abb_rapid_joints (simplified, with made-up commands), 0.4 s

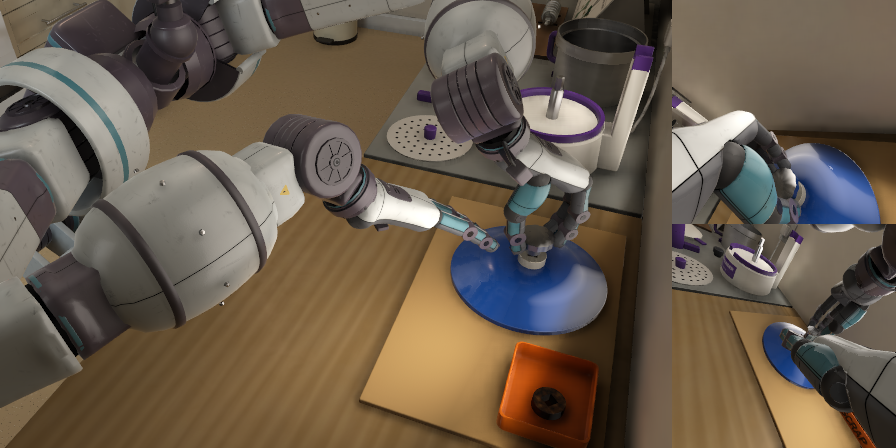R joints -37 112 91 131 87 -63 27, 616 -171 67, 1 0 -100, 76 64 1, 35, tips 72 128 92, 38 177 120, 6 190 126. L joints 148 16 -97 95 75 -105 117, 783 -58 90, 0 0 -100, -74 -67 0, 39, tips 22 -27 153, 30 -86 155, 6 -87 154. Torso joints 228. Base. Camera 786 -791 676, -29 71 -64, 93 38 -1
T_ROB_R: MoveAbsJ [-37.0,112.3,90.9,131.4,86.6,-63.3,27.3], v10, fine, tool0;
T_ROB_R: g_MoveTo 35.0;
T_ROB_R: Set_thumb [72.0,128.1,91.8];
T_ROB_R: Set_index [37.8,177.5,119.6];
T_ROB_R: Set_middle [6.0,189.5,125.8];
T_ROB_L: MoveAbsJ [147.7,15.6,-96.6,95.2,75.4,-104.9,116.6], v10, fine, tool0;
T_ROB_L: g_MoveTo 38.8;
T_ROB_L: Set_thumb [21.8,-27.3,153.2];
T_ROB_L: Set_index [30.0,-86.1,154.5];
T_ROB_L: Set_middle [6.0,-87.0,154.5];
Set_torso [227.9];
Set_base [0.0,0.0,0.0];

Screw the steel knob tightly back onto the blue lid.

T_ROB_R: g_MoveTo 35.1;
T_ROB_R: Set_thumb [72.9,128.2,91.8];
T_ROB_R: Set_index [37.1,176.9,119.0];
T_ROB_R: Set_middle [5.9,189.7,125.6];
T_ROB_L: MoveAbsJ [147.9,16.1,-96.9,95.9,74.9,-103.5,114.8], v10, fine, tool0;
T_ROB_L: g_MoveTo 23.8;
T_ROB_L: Set_thumb [23.8,-54.6,146.1];
T_ROB_L: Set_index [28.4,-70.2,150.6];
T_ROB_L: Set_middle [6.5,-76.9,150.6];
Set_base [0.0,-0.2,0.0];
